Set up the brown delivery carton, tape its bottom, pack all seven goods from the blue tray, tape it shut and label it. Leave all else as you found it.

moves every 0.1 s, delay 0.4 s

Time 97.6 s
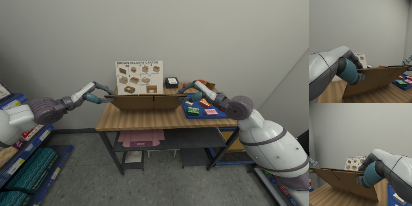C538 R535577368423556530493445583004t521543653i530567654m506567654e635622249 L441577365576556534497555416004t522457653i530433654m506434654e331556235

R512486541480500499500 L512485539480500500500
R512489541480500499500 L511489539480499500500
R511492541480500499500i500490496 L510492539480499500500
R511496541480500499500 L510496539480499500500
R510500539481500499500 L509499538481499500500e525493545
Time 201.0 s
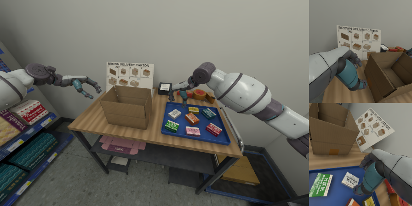C538 R536603385502600497436504577073t521511653i530605655m506605654e636577295 L403588390563576489483500401056t522480653i530404655m506404655e339550260

L528470503503501515500t499505500i500495500m500495500
R501500500 L543467501504501517500t500508500i500492500m500492500e507474517
L549479497503501515500t500510500i500490500m500490500e508478517
L553489493502501513500t500511500i500489500m500490500e509483517
L555494490502500512500t500511500i500489500m500489500e510486518
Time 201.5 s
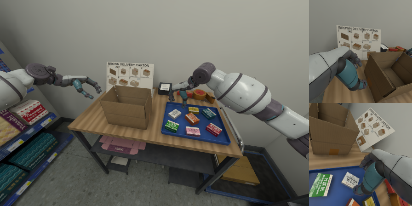C538 R536603385502600497436504577073t521511653i530605655m506605654e636577294 L404587389561578489482500402056t522480653i530404655m506404655e339549260

L557497489502500511500t500511500i500490500m500489500e511487519
L557498488503500511500t500511500i500490500m500489500e515488524
L556499489503500511500t500511500i500490500m500490500e518488527
L552504490502500511500t500510499m500490500e520490529
L542515492502501512500i500495499e521491528
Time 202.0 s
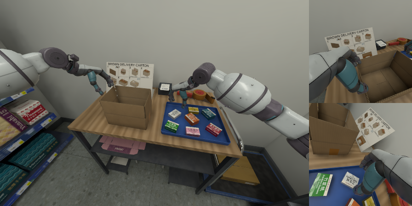C538 R536603385502600497436504577073t521511653i530605655m506605654e636577295 L427577388539592492481499402086t521495653i530388655m505389655e343539268

L531524494502501513500t500501500i500499500m500499500
L518522496501500510500t500502500i500496499m500498500
L508517497t500505498i500494497m500494498
L501509500t500510496i500489495m500490496
L499507500t500511494i500492495m501491494
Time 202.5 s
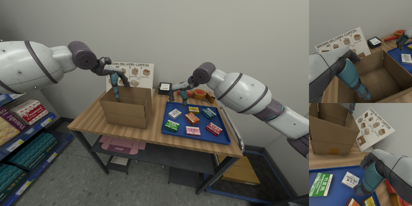C538 R536603385502600497436504577073t521511653i530605655m506605654e635577295 L451578383523597496482500402116t521511653i530375655m505373655e352533281

L500508500500500501500t501511494i500487493m501490493
L500509500t502513491i500488491m500489491
L501509500t499517489i500490492m500483487
L500509499t497518483i500489490m499480483
L500508499t498518480i500488489m499482485
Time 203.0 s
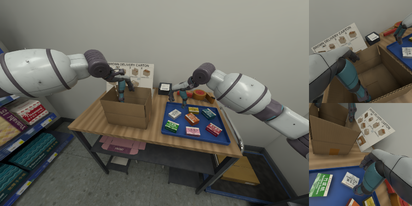C538 R536603385502600497436504577073t521511653i530605655m506605654e636577295 L458587382512599497482499402119t521520649i530365652m506364651e356534286

L500507499500500501500t501514482i500489491m499481483
L500508499t505512486m499486488
L501508500t507512486i500496497m500488491
L500509500t508512486i500498498m500490494
L500509500t509512486i500500499m500495499e501500501
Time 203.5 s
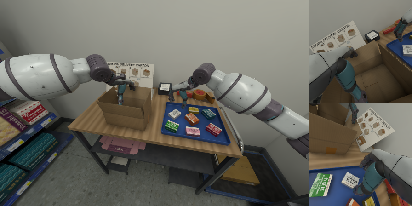C538 R536603385502600497436504577073t521511653i530605655m506605654e636577294 L457592382511599497482499402119t516538634i530348637m506344632e356536286

L500510500499500501500t510512486i500501500m500497502
L500511500t510511486m499500504
L501513499499500501500t510511487m499502505
L501513499t507504495i500501501m499506507
L501511499t503496504i500504505m500511511
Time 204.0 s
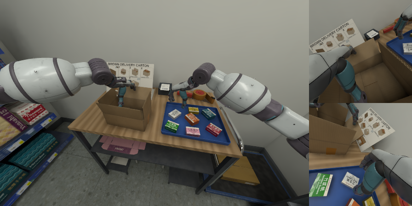C538 R536603385502600497436504577073t521511653i530605655m506605654e636577295 L458595382510599498482499402119t516542631i530341631m506332622e356537287

Lt501491509i500507507m500513512
Lt500488510i500510509m500512511
Lt500489509i500510509m500511510
Lt500492505i500510508m500511508
Lt500496503i500510507m500510508
